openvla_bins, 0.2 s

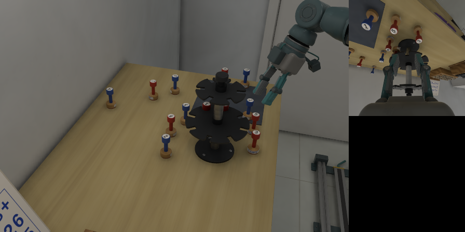R 236 -57 958, -42 79 44, 31 58 -76, 36. Base. Camera 664, 1 -81 -58

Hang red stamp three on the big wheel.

128 128 128 128 128 128 97 128 129 128
